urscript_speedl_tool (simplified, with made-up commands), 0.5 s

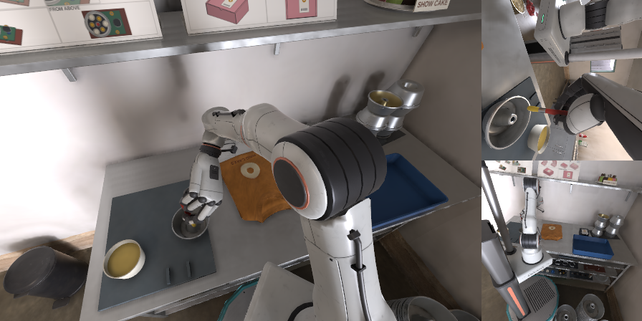R -162 578 273, -64 71 -31, 42 -1 -91, 8, tips 22 52 176, 33 82 177, 9 80 177, -14 61 79, -31 60 72. Base. Head 26 50. Camera 1645, 0 77 64, 100 0 0

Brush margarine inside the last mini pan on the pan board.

speedl(in_tool([0.024, 0.005, 0.046, -0.01, -0.01, 0.01]), a=5)
rq_move(255)
set_thumb([0.000, 0.000, 0.000])
set_index([0.000, 0.000, 0.000])
set_middle([0.000, 0.000, 0.000])
set_ring([0.000, 0.000, 0.000])
set_little([0.000, 0.000, 0.000])
set_base([0.000, 0.000, 0.000])
set_head([0.00, 0.00])
